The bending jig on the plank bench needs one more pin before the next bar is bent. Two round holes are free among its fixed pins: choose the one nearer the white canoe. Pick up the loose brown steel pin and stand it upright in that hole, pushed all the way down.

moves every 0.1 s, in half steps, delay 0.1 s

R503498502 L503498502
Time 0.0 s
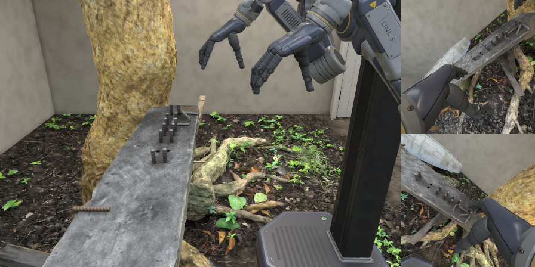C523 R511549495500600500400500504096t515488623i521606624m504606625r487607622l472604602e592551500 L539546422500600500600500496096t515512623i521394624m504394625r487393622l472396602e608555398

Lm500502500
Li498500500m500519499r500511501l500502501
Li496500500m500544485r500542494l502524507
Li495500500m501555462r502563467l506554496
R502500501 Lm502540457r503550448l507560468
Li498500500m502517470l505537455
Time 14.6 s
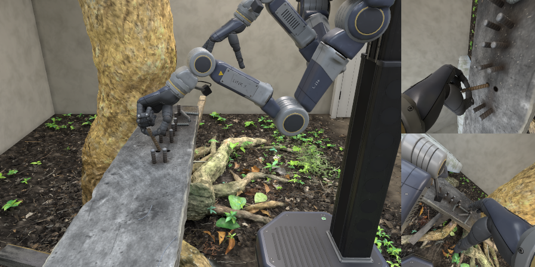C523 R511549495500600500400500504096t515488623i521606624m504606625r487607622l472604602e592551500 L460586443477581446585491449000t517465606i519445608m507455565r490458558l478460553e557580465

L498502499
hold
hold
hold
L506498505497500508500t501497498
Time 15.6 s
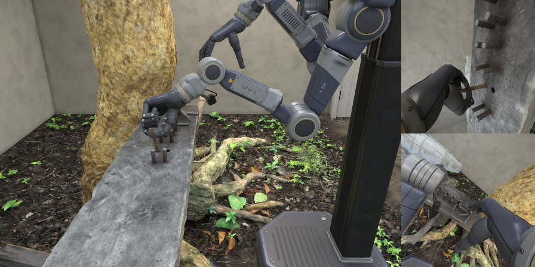C523 R511549495500600500400500504096t515488623i521606624m504606625r487607622l472604602e592551500 L461587444468574441586497449000t518465606i519445608m507455565r490458557l478459552e565584465

L511508509498500509500t501493497i501507496l501500499
L508510506501500506500t502492497m500500499r500500499
L505510504t502491496i502509495
L503510502501500498500i502510494
L502506501501500498500
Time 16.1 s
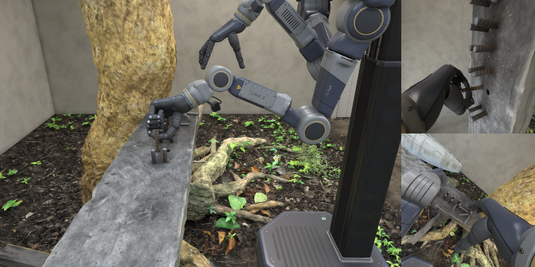C523 R511549495500600500400500504096t515488623i521606624m504606625r487607622l472604602e592551500 L463589445461570440586504449000t518465606i519445609m507455563r490457556l478459551e573587464

hold
hold
hold
Lt501495498i501505497
Lt499500500i500501500
Lt500502500i500498500
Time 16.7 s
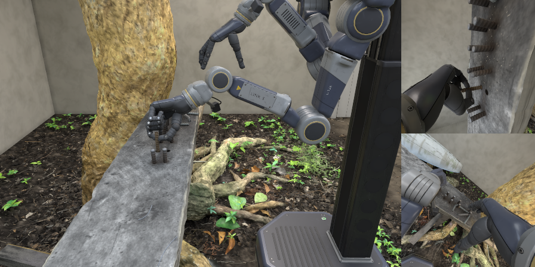C523 R511549495500600500400500504096t515488623i521606624m504606625r487607622l472604602e592551500 L463589445462571440586504450000t518465606i519445608m507455563r490457556l478459551e573587464

Lt500503500i499497500
Lt501504501i500496499
Lt500505500i499492500m500501503r500501502l500501501
Lt500502500i499494500m500500506r500501504l501503503
Lm500501507l500502505
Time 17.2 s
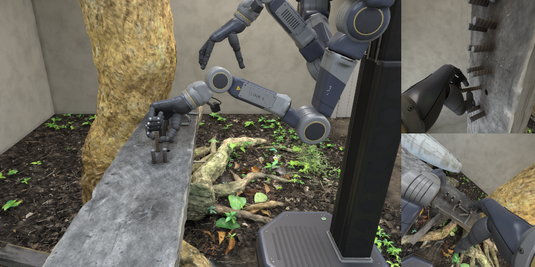C523 R511549495500600500400500504096t515488623i521606624m504606625r487607622l472604602e592551500 L463590445462571440586504450008t518470606i518438608m507456565r490458557l478459552e573587464

L502490501m500500506r500501506
L502480501m499500505r500501505l500500502
L502470501r500501505l501500502
L503464502m500500502r500500502
L502464501t500495500i501506499r500500502l500500503
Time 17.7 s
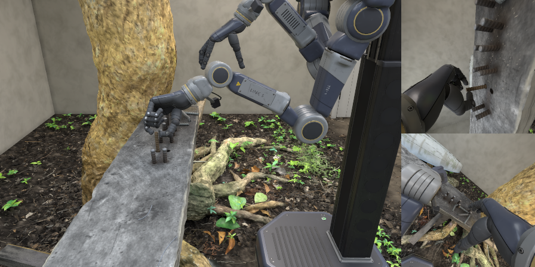C523 R511549495500600500400500504096t515488623i521606624m504606625r487607622l472604602e592551500 L463585445462571440586504449009t518470606i518436608m506456573r490460565l479461557e571586464

L503470500r500500501
L505480496i501506500
L504490495i501505500
L504498495t500499500i501505500
L501502498t500498500i501505500
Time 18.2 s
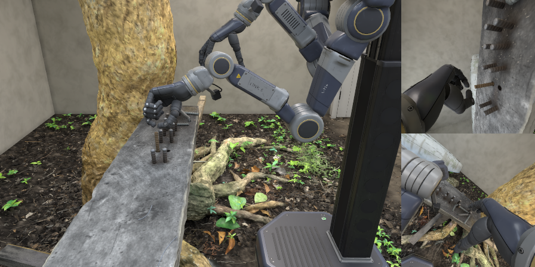C523 R511549495500600500400500504096t515488623i521606624m504606625r487607622l472604602e592551500 L463580444462571440586504449000t518465606i519444608m507456574r490460566l478461559e568585464

L502506501t500497500i500504500
L502512501t500497500
L503514502t500497500
L503512502t500496500
L502512501t500495500
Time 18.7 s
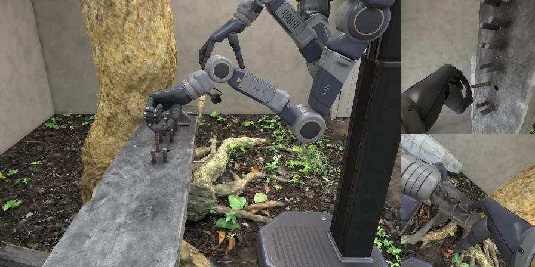C523 R511549495500600500400500504096t515488623i521606624m504606625r487607622l472604602e592551500 L464583444462571440586504450000t518462607i519448608m507456574r490460566l478461559e569585464

L502514501t500498498i501503498
L502518501t500498498m500500498r500500497l501499498
L502518501t501491493i502511493m500500497
L502516501t502482488i503516488m500500497r500500497l501500497
L503518502t504479485i504518485m500500497r500500497l500500498
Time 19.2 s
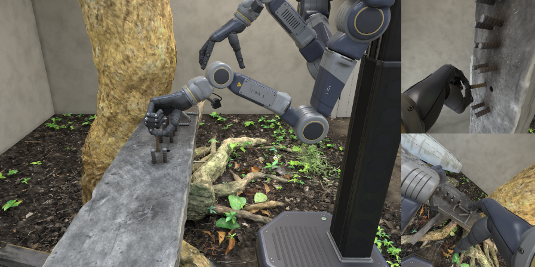C523 R511549495500600500400500504096t515488623i521606624m504606625r487607622l472604602e592551500 L463586444462571440586504450000t517460606i520450607m507456572r490460564l479460558e571586464

L503516502i504518486m500500497r500500497l500500498
L504516501t504480486m500500497r500500497l500500498
L503518500m500500497r500500497l501499498
Lm500500497l501499498
R499500502 Lm500500497r500499497l500499498
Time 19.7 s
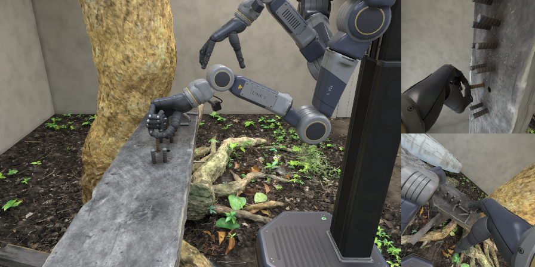C523 R511549495500600500400500504096t515488623i521606624m504606625r487607622l472604602e592551500 L464587444461570440586505449000t517459606i520450607m507456568r490460560l479460554e572586464

Lt503483489i503515489m500500497l500500498
Lt502488493i502511493m500500497r500499497l500500498
Lt501493496i501507496m500500497l500499498
Lt501498498i501502499m500499497r499499497l500499498
L504512501t500501499i500499500m500499499r499499499l500499499
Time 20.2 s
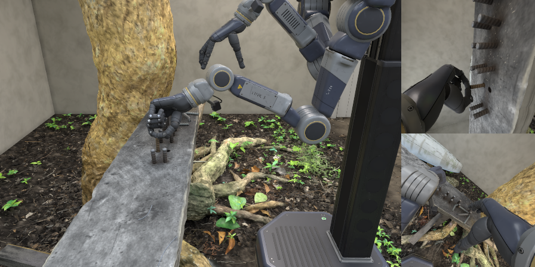C523 R511549495500600500400500504096t515488623i521606624m504606625r487607622l472604602e592551500 L463587444461570441586505450000t518460605i521450606m507456562r490459556l479459551e572586464

L504500501t500501500m500499502r499499501l500500501
L505478504t500502500i500498501m500500503r500500501l500500502
L507452508t499509502i499489503m500501506r500501505l501501502
L512434517t499517502i498480502m500501508r501503506l500501504e475490513
L519430527t499518501i497478500m499499507r500501505l501502505
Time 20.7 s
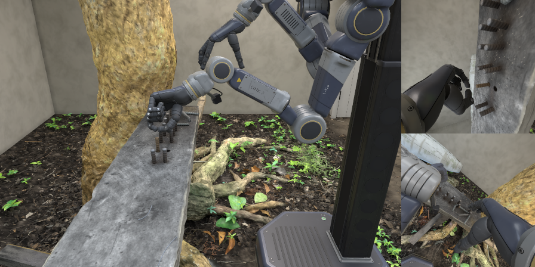C523 R511549495500600500400500504096t515488623i521606624m504606625r487607622l472604602e592551500 L464583445462571441586504450000t517464606i520446607m507456565r490458557l478459552e570586464

L523436533t500512501i497486499m499500506r500500503l500501504
L523448535t500505499r500500502
L521462531i499499500m500501502r500500502l500500502
L517476523r500500502
L511486516i500501500r500500502l500500502
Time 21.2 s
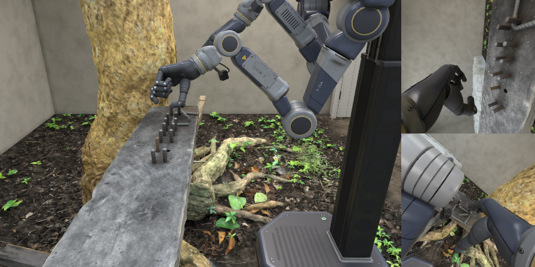C523 R511549495500600500400500504096t515488623i521606624m504606625r487607622l472604602e592551500 L469568453462571440586504449026t517481606i517424608m506456574r490460563l478460557e565583468

Lt500499500r500500502
hold
Ll501500501
hold
hold
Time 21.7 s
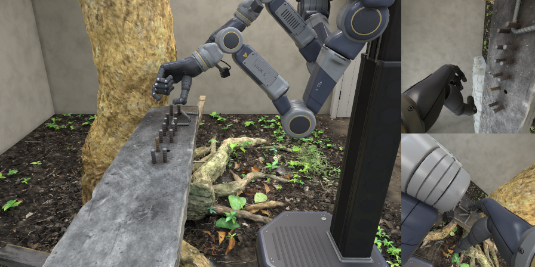C523 R511549495500600500400500504096t515488623i521606624m504606625r487607622l472604602e592551500 L470566454462571440586504450025t517480606i517425608m506456574r490460566l479460559e564583468

hold
hold
hold
hold
hold
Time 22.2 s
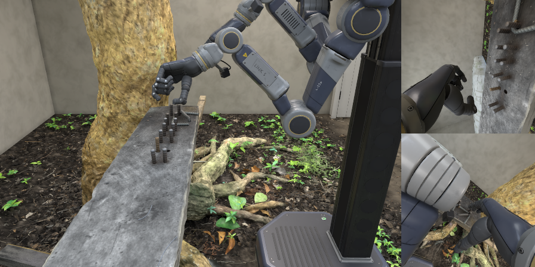C523 R511549495500600500400500504096t515488623i521606624m504606625r487607622l472604602e592551500 L470566454462571440586504450025t517480606i517425608m506456574r490460566l479460560e564583468

done
